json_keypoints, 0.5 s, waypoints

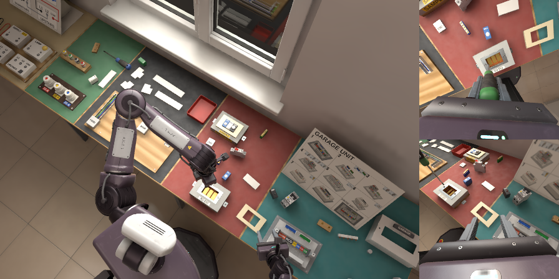R 418 -177 167, 41 58 -70, 82 -58 0, 50. L 375 145 209, -2 -1 -100, -28 -96 2, 29. Base. Camera 146 -132 1508, 26 28 -92, 75 -66 1
{"right": {"points": [368.6, -246.9, 251.4, 389.2, -157.2, 166.8, 446.5, -197.7, 166.9]}, "left": {"points": [377.9, 146.8, 328.5, 368.7, 122.1, 208.9, 382.2, 168.9, 208.1]}, "base": [0.0, 0.0, 0.000]}

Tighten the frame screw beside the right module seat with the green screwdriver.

{"right": {"points": [368.6, -246.9, 251.6, 389.1, -157.1, 166.9, 446.5, -197.6, 167.0]}, "left": {"points": [381.4, 120.6, 328.7, 388.9, 111.5, 208.8, 374.6, 125.8, 208.5]}, "base": [0.0, 0.1, 0.000]}
